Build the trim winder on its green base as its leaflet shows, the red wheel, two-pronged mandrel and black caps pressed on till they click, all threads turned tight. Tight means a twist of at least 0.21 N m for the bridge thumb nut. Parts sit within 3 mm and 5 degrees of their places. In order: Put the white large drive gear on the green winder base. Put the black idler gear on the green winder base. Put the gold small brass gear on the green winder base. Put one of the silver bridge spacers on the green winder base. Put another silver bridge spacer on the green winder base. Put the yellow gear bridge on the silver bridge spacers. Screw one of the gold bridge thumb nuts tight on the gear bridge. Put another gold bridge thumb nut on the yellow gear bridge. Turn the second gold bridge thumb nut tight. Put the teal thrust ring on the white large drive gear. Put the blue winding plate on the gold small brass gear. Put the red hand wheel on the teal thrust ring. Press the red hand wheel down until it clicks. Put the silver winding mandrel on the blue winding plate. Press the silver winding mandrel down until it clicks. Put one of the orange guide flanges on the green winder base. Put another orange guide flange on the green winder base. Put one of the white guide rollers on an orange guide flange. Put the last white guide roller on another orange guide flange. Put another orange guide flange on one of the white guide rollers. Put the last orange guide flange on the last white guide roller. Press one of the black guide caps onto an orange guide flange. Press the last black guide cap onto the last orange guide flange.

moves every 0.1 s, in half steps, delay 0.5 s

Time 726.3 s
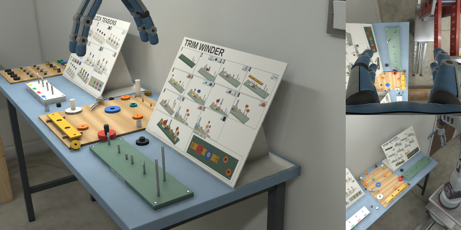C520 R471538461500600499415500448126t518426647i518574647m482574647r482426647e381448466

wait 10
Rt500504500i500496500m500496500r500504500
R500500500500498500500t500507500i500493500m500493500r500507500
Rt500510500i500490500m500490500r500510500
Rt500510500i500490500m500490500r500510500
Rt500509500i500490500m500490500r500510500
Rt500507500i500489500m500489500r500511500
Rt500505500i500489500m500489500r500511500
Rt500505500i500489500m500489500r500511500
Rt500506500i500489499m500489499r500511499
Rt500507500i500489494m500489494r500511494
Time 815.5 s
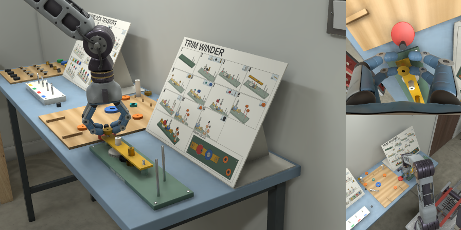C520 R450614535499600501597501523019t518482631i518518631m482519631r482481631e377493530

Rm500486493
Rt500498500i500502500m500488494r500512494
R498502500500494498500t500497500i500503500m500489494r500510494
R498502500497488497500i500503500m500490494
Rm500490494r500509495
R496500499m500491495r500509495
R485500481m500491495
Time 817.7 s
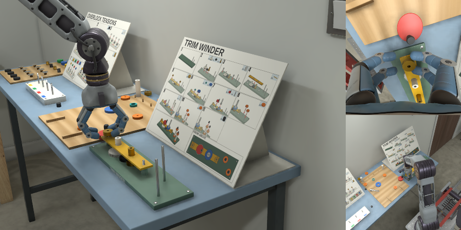C520 R448615529500600500596500528026t518479631i518521631m482524632r482479630e375492528

R461500499r500501500
R471500466
R503500454
R531502468
R541502498
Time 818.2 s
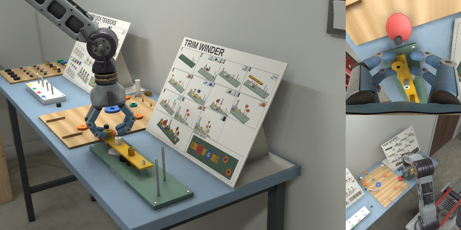C520 R452615533500600500596500529026t518479631i518521631m482521630r482477631e379494529

R526500533
R497500546
R469500532
R461500499
R473500465
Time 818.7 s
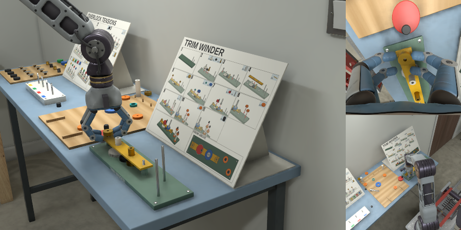C520 R452615527500600500596500528027t518479631i518522631m482521631r482479631e377493527

R503500454
R531502468
R541502498
R526500533
R497500546
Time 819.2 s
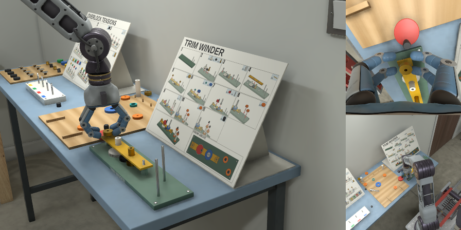C520 R449615532501600500596499528026t518479631i518521631m482524632r482479631e376492530

R469500534
R461500499t500501499
R471500466
R503500454
R531500468
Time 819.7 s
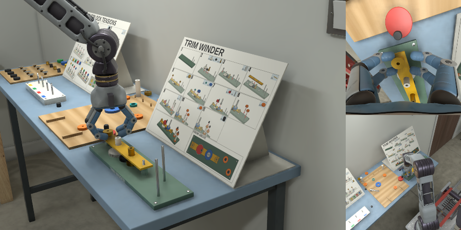C520 R454615532500600500596500528028t518477632i518521631m482521630r482479631e380495528

R541500498
R528500532
R497502546t500501500
R469500532t500503499
R459500500
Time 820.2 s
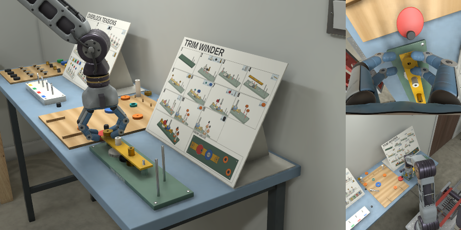C520 R450615528500600500596500528028t518479630i518523631m482522631r482479631e376492528

R471500466
R503500454
R530502464
R529502474
R512500489i500497499
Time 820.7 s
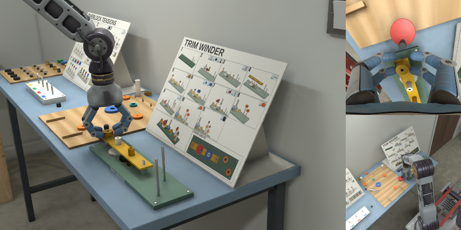C520 R450615534500600500596500528026t518479631i518521631m482521630r482478631e377493530

hold
hold
R512500524
R517500545
R495500548t500502500
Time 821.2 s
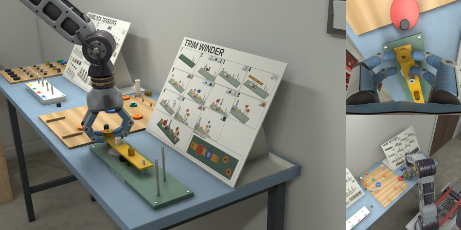C520 R452615526500600500596500528026t518479630i518522631m482521630r482479631e378494526

R469500532t500504499
R461500499t500501500
R474500467
R504500456
R531502466
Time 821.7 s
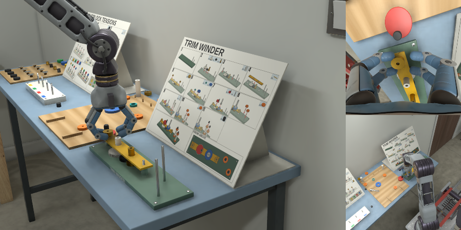C520 R454616531500600500596500528027t518477631i518521630m482521630r482479631e380495528

R541500498i500499500
R528500532
R497500546
R469500532
R459500500
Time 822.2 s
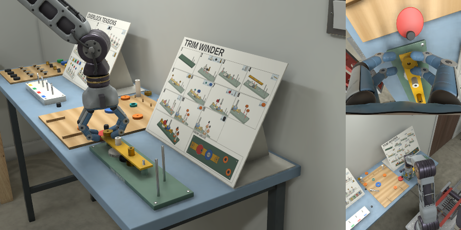C520 R450616528500600500596500528027t518479631i518522631m482522631r482479631e376492528

R471500466
R503500454
R533502467
R541502498
R526500533
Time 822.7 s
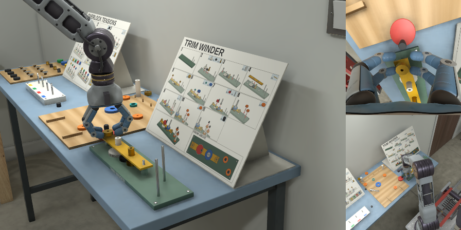C520 R449616533501600500596500528026t518479631i518521631m482523631r482478631e376493530

R497500546
R469500532t500503499
R461500499
R473500465
R503500454
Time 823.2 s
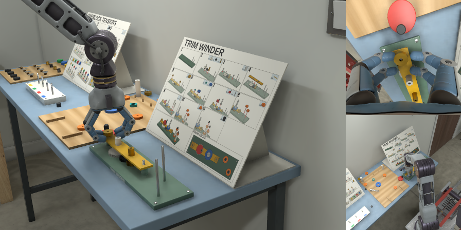C520 R453616529500600500596500528028t518477632i518521631m482521630r482479631e379494527

R531502468
R541500498
R528500532
R497500546
R469500532
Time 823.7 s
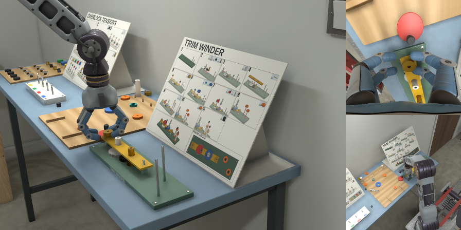C520 R448616529500600500596500528026t518479631i518521631m482524631r482479631e375492528

R461500499
R473500465
R504500456
R531502468
R541502498
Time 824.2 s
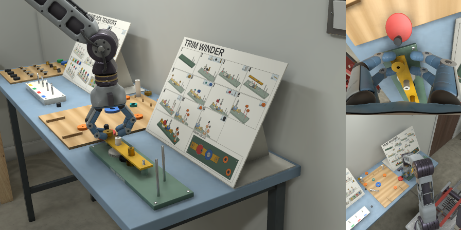C520 R452616533500600500596500528026t518479631i518521631m482521630r482477631e379494529

R526500533
R497500546
R469500532
R461500499
R473500465
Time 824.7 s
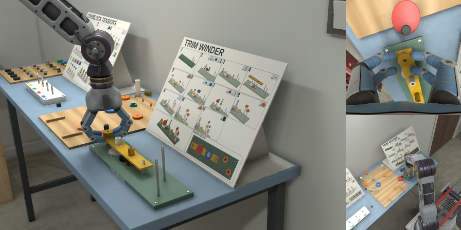C520 R452616527500600500596500528026t518479631i518522631m482521631r482479631e378493527

R503500454
R531500468
R541500498
R528500532
R497502546
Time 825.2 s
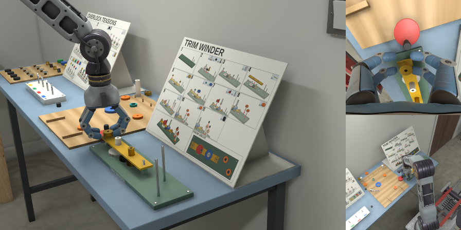C520 R449616532501600500596500528025t518479631i518521631m482525632r482479631e376493530

R469500534
R461500499
R473500465
R503500454
R530500464
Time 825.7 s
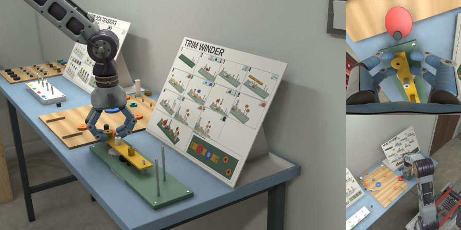C520 R454616532500600500596500528028t518477631i518521631m482521630r482479631e380495528

R529502474
hold
R502500500
hold
R503500503
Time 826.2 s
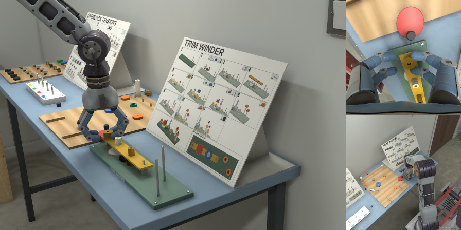C520 R450616528500600500596500528028t518479631i518523631m482522631r482479631e376492528

R512500524
R517498543
R495498547
R469500534
R461500501
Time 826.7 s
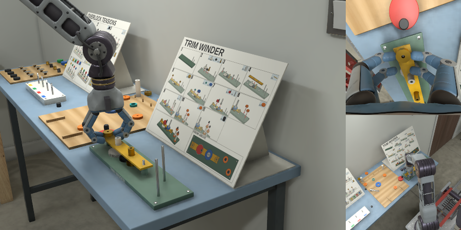C520 R452616526500600500596500528026t518479631i518521631m482521630r482479631e379494526

R473500465
R503500454
R531502466
R541500498
R528500532
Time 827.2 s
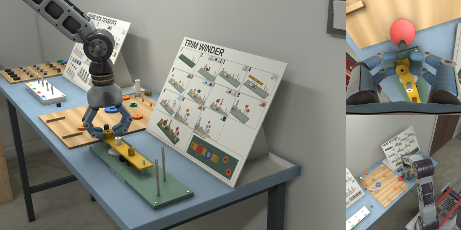C520 R450616534500600500596500528025t518479631i518521631m482521630r482478631e378493530

R497500546
R469500534
R461500499
R473500465
R503500454
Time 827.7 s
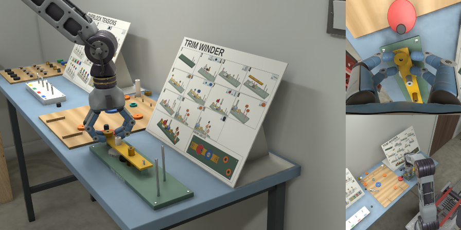C520 R454616529500600500596500528029t518476632i518521631m482521630r482479631e379494527

R531500468
R541500498
R526500533
R497502546
R469500534
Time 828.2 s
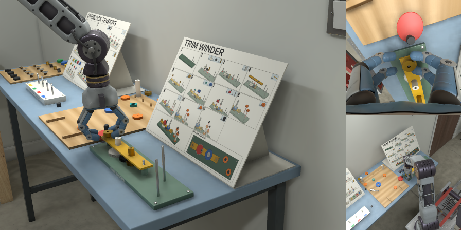C520 R448616529500600500596500528025t518479631i518521631m482523631r482479631e376492528

R461500499
R473500465
R504500456
R531502468
R541502498
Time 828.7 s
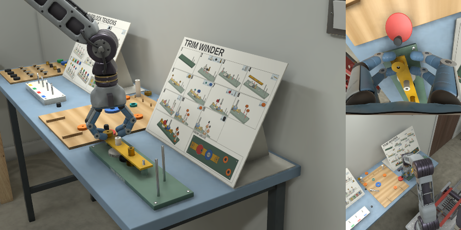C520 R452616533500600500596500528026t518479631i518521631m482521630r482477631e379495529

R528500532
R497500546
R469500534
R459500500
R471500466
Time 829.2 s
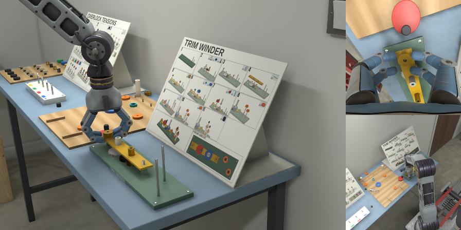C520 R452616527500600500596500528026t518479631i518522631m482521631r482479631e378494527

R503500454
R533502467
R541502498
R528500532
R497500546
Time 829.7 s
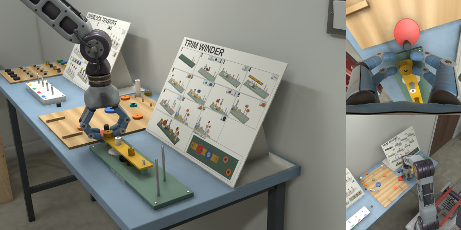C520 R448616532501600500596499528025t518479631i518521631m482525631r482479631e376493530

R469500534
R459500500
R472500468
R503500454
R530502462m500495499
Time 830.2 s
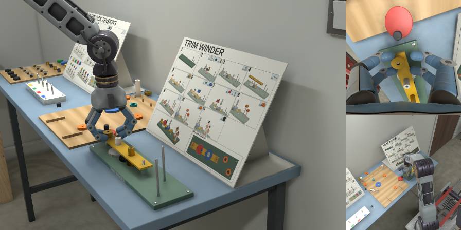C520 R454616531500600500596500528028t518477631i518521631m482521630r482479631e380495528

R531500474
R513500487
Rm500501500
Rm500501500
R500500500500494500500
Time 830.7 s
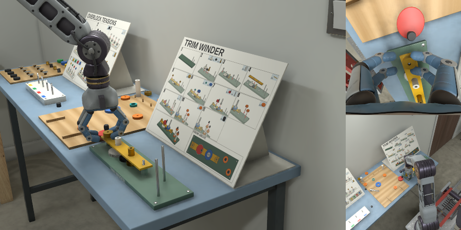C520 R450616528500600500596500529027t518479631i518522631m482522631r482479631e376493528

R503500503500470500500
R508500506500446500500
R508500508500432500500
R508500508500430500500
R508500508500430500500
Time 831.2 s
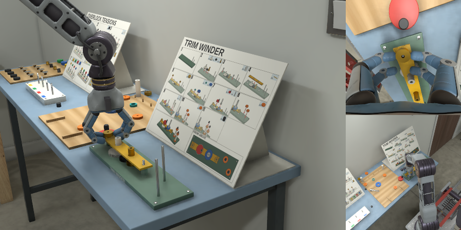C520 R453616526500600500596500529025t518479631i518521631m482521631r482479631e379494526

R508500508500434498500
R503498505500460498500
R500500502500486500500
hold
hold
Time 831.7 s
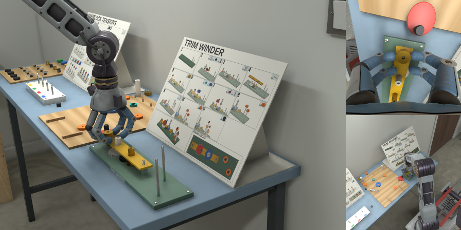C520 R454616527500600500568500573026t518479631i518521631m482521631r482479631e380495527

Rt500502500i500498500m500498500r500502500
Rt500505500i500495500m500495500r500505500
R500498500i500495500
Rt500499500i500500499m500495500r500505500
Ri500500499m500495500r500505500
Rm500495500r500505500
Rm500495500r500505500
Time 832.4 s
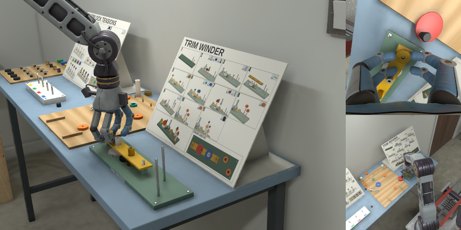C520 R455616528500600500548500588025t518479631i518521631m482521631r482479631e381495528

Rm500495500r500505500
Rm500495500r500505500
Rm500495500r500505500
Rm500495500r500505500
Rt500506498i500495497m500496497r500504497
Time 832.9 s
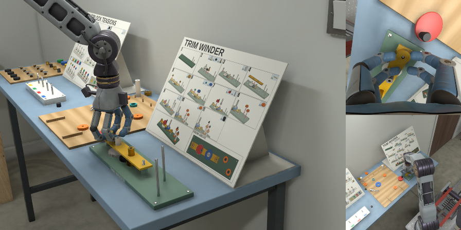C520 R455616528500600500548500588025t518479631i518520631m482514631r482486631e381495528

Rt500512494i500485492m500488491r500512491
Rt500517491i500477486m500481484r500520484
Rt500517490i500475485m500479484r500521484
Rt500518490i500475485m500478484r500522484
hold
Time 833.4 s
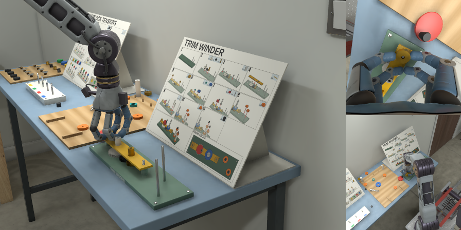C520 R455616528500600500548500588025t518479631i518520631m482507631r482493631e381495528

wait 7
R500500500500502500500
R500500498500514500500
R499500496500526500500
R497500497500532500500
R497498497500534500500
R497500497502534500500
R497500497502534500500
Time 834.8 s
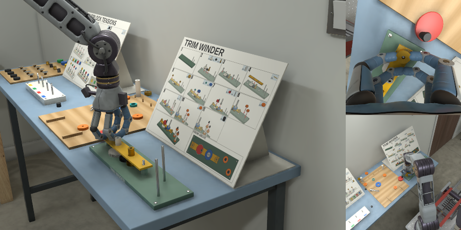C520 R455616528500600500549500587019t518483631i518518630m482505629r482495629e381495528

R497498497500534500500
R497500497500534500500
R497500497500534500500
R497498497500530500500
R498500499500520500500
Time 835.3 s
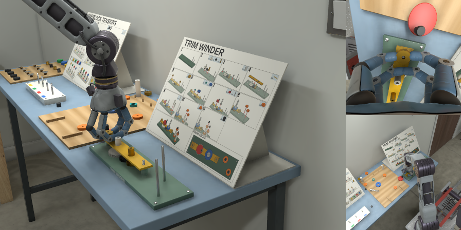C520 R454616527500600500572500569019t518483631i518518630m482505629r482495629e380495527

hold
hold
R500500498500514500500
R498500499500526500500
R498500499500530500500
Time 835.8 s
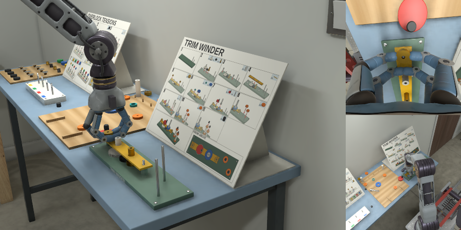C520 R453616526500600500588500547019t518483631i518518630m482505629r482495629e379494527

R498500499502530500500
R496500499502530500500t501518488i499475485
R496500499500530500500
R498498499500520502500
R500498500
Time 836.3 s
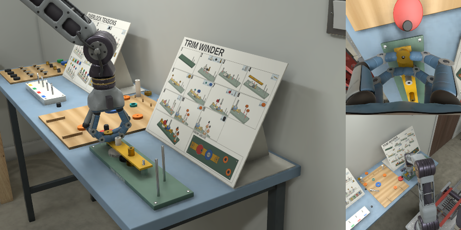C520 R452616526500600499595500533019t518483631i518518630m482505629r482495629e379494527

R502498500500504500500
hold
R500498500
Rt499515492i500480490m500483489r500517488
Rt499505498i500492498m500494497r500506497
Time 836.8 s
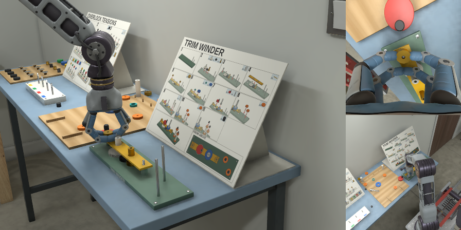C520 R452616526500600500599500515020t520483630i518518630m482505629r482495629e378494526

R500498500500504500500t500499500i500499500m500499500r500501500
Ri500500499m500501500r500499500
Rt500500499i500500499
Rt500500499i500500499m500500499r500500499
Rt500497500i500502499m500502499r500498499
Rt500493500i500506500m500508500r500492500
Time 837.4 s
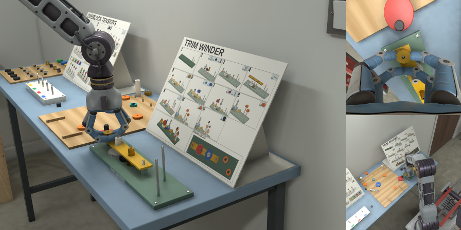C520 R452616526500600500599500515021t520482631i518519631m482505629r482495630e378494526

Rt500489500i500511500m500515501r500485501
Rt499492501i500509500m500517501r500483501
Rt499497501i500504500
R500500500500502500500t499502500i500499500
Rt499504499i500497500
R500486500500500500500i500496500
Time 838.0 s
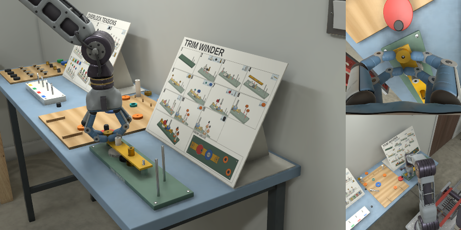C520 R452616526500600500599500514029t520477631i518522630m482509629r482491629e378494527

R500466502500494500500
R511462530500478500500t500501500
R523474569500456500500
R529488594500444498500
R528494600501440498500
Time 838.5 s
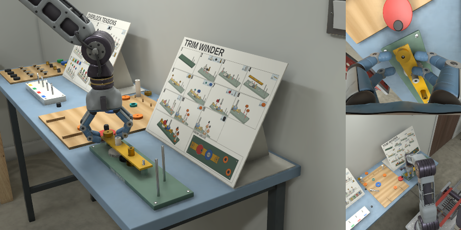C520 R452616526500600500599500513040t519472631i518529630m482526630r482475630e378494527

R527494603501440498500
R524492605501442496500
R522490606501442496500
R519488604500444498500
R517486603500444498500
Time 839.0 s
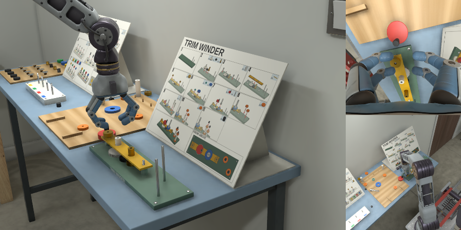C520 R456609538501600500592499540036t518474631i518526630m482526630r482474630e377493532

R515484603501446496500
R513484604501448498500
R511484606500448498500
R509486605500448498500
R507486605501448496500
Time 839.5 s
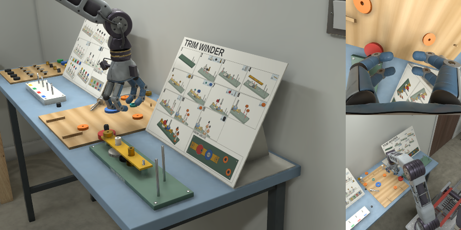C520 R462607566503600500558498582036t518474631i518526630m482526630r482474630e381497544

R505490606501450496500
R505494606500452498500
R505498606500452498500
R503504606501452496500
R503514604501454496500
